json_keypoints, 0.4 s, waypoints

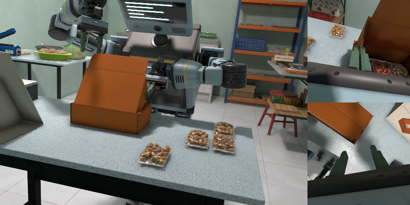R 543 -186 255, 28 8 -96, 73 -66 16, 55. L 586 63 125, 97 2 -24, 2 -100 1, 2. Base. Camera 1616 370 382, -93 -25 -26, -28 96 8
{"right": {"points": [509.8, -195.8, 370.2, 516.0, -161.3, 249.5, 571.0, -210.6, 261.4]}, "left": {"points": [469.1, 60.9, 154.0, 585.7, 51.9, 125.1, 585.3, 74.0, 125.0]}, "base": [0.0, 0.0, 0.000]}

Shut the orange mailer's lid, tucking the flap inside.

{"right": {"points": [579.4, -153.5, 405.1, 543.7, -125.4, 285.7, 629.3, -145.5, 287.7]}, "left": {"points": [469.5, 61.2, 153.6, 586.1, 52.7, 124.4, 585.7, 73.1, 124.2]}, "base": [-0.1, 0.0, 0.000]}
